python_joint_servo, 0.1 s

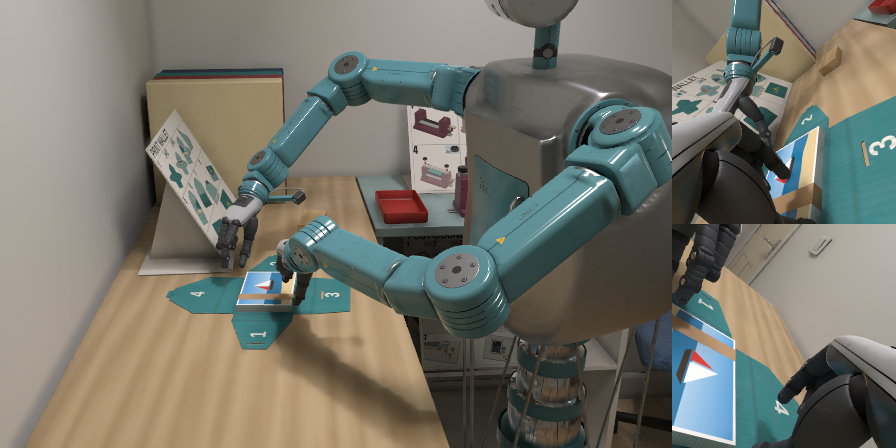R joints 105 55 -135 87 18 19 67, 562 -267 44, 22 26 -94, 61 71 34, 27, tips 15 18 124, 15 76 126, 7 44 75. L joints 65 15 -76 84 80 -37 -27, 475 -115 44, 6 -34 -94, -15 93 -34, 27, tips 15 -18 124, 15 -76 125, 6 -43 74. Torso joints 299. Base. Camera 685 1042 590, -23 -91 -34, -97 25 0
right.servo_j([1.832, 0.965, -2.357, 1.515, 0.316, 0.329, 1.162])
right.gripper.move(0.027)
right.move_thumb(0.015, 0.018, 0.124)
right.move_index(0.015, 0.076, 0.126)
right.move_middle(0.007, 0.044, 0.075)
left.servo_j([1.135, 0.263, -1.329, 1.470, 1.404, -0.642, -0.463])
left.gripper.move(0.027)
left.move_thumb(0.015, -0.018, 0.124)
left.move_index(0.015, -0.076, 0.125)
left.move_middle(0.006, -0.043, 0.074)
torso.move(0.299)
base.move(0.000, 0.000, 0.000)

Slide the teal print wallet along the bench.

right.servo_j([1.761, 0.971, -2.291, 1.494, 0.272, 0.324, 1.174])
right.gripper.move(0.028)
right.move_thumb(0.015, 0.017, 0.125)
right.move_index(0.016, 0.076, 0.126)
left.servo_j([1.115, 0.261, -1.332, 1.450, 1.412, -0.627, -0.497])
left.move_thumb(0.015, -0.017, 0.124)
left.move_index(0.014, -0.076, 0.125)
left.move_middle(0.006, -0.044, 0.074)
